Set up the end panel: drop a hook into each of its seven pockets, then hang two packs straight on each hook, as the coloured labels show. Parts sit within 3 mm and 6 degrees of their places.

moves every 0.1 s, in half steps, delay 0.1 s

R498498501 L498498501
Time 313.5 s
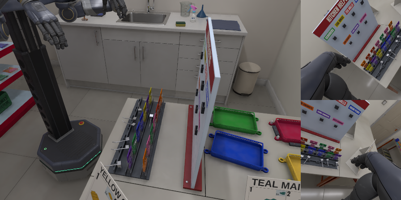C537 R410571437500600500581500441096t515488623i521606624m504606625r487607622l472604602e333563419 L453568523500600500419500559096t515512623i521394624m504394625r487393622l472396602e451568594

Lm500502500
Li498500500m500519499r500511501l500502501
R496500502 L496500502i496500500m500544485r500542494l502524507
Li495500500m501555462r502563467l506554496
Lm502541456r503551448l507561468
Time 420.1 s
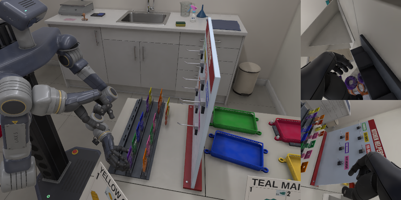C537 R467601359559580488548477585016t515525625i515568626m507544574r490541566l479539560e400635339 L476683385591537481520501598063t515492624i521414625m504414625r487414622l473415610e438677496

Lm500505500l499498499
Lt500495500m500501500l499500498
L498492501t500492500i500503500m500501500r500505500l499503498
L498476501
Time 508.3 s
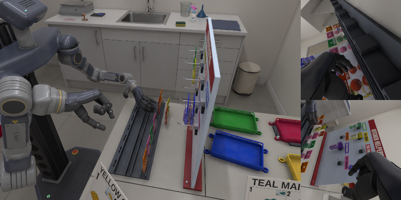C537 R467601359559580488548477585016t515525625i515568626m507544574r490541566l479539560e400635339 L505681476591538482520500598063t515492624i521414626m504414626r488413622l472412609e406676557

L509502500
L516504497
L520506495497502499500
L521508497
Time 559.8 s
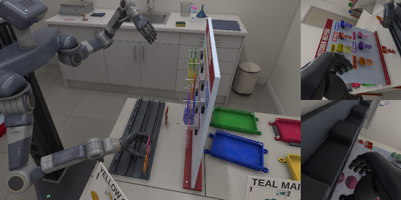C537 R495683400590537478524500597063t514507624i521585625m503586626r487586621l473588609e373681364 L501601521559580488489522597063t515493625i521414626m504414625r488414622l473411609e427622576

hold
Rt500505500m500495500r500496500
Rt500504500i500498500m500499500
Rt500508500i500497500m500499500r500495500l500495500
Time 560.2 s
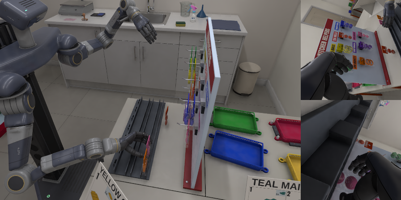C537 R495683400590537478524500597055t515512624i521581625m504581625r488581622l473583609e373681364 L501601521559580488489522597063t515493625i521414626m504414625r488414622l473411609e427622576

hold
R499490498i500496500m500497500r500499500
R497472499t500507499i500496500m500498500r500499500l500501500
R498454501l500501500
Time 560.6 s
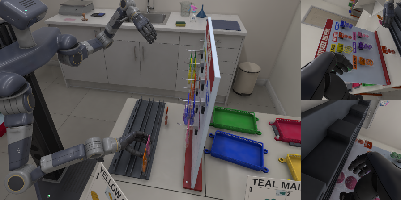C537 R495682400590537478524500597052t516513625i521580625m504581625r487580622l473579609e373681364 L501601521559580488489522597063t515493625i521414626m504414625r488414622l473411609e427622576

R498444501t500505500i500497500m500499500
R509436500t499504500i500498500r500499500
R527426500t499503500m500500499l500501500
R550424498t499502500i500499500m500501500
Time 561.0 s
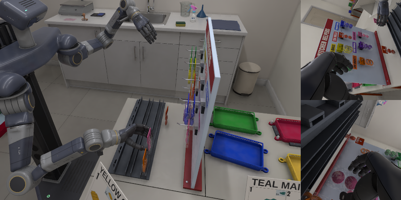C537 R497669400590538478524500597053t515513625i521580626m504581625r487580622l473580609e379678360 L501601521559580488489522597063t515493625i521414626m504414625r488414622l473411609e427622576

R569428495500498500500
R576438496500496500500t500503500m500499501
R573448494499496498500t500507500i500497500m500498500
R558464492501496497500t500508499i500496499
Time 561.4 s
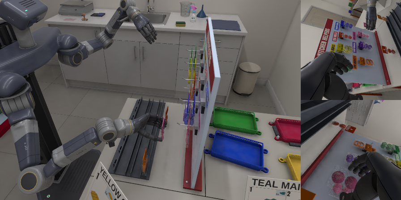C537 R512655399590538480522500598053t515512625i521580626m504581626r487580622l473581609e397665353 L501601521559580488489522597063t515493625i521414626m504414625r488414622l473411609e427622576

R542484491m500498499
R524496495t500506499
Rt500504500i500498500m500499500
R499498498t500503500
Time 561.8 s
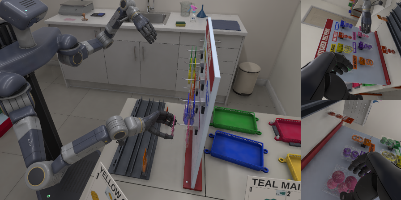C537 R521652398591538481520499598052t515513624i521580625m504581625r487580622l473581609e405659353 L501601521559580488489522597063t515493625i521414626m504414625r488414622l473411609e427622576

hold
Rt499502500i500499500
R504502498497500499500i500498500
R514504497496502497500t499503500
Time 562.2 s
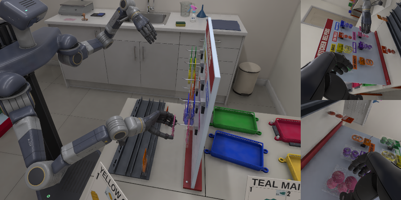C537 R521652398591537481520500598053t515512625i521580625m504581625r487580622l473581609e405659353 L501601521559580488489522597063t515493625i521414626m504414625r488414622l473411609e427622576

R521504497496502497500t500505500
R520506495t500506499i500497500
R519506493499500498500
R520506495
